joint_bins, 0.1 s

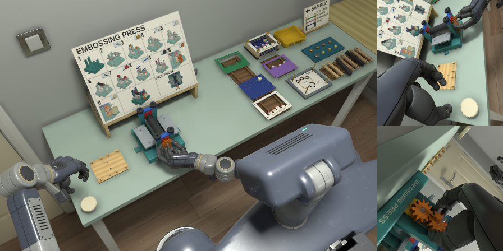R joints 48 35 -106 99 -51 -23 -8, 527 26 90, 100 1 0, -1 99 -10, 27, tips 16 23 124, 24 64 124, 7 68 124, -10 43 56, -22 42 51. L joints 72 86 -72 78 112 -85 -53, 479 357 204, 0 0 -100, -50 87 0, 33, tips 15 -23 124, 24 -71 126, 6 -71 126, -10 -40 66, -22 -39 59. Torso joints 528. Base. Camera -83 301 1124, 50 -30 -81, -52 -86 0

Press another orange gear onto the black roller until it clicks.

135 127 121 132 126 131 129 32 128 128 128 128 128 128 128 128 128 128 128 128 128 128 128 129 128 128 129 128 128 128 89 128 128 128 128 128 128 128 128 128 128 128 128 128 128 128 128 128 128 128
